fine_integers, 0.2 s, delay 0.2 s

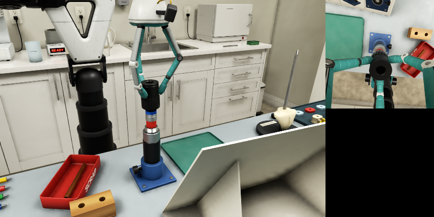R 434 88 249, 0 0 -100, -38 -93 0, 34, tips 0 -22 197, 20 13 198, -20 13 198. Base. Camera 927 -98 432, -84 37 -40, 40 91 0
43406,8822,24895,30812,-5999,23,3367,0,-2193,19738,2013,1269,19849,-2026,1283,19829,0,0,0

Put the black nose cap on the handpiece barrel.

43387,8759,22971,30819,-6010,41,3256,0,1102,18446,-2490,-1439,17446,2455,-1345,17434,2,-9,1
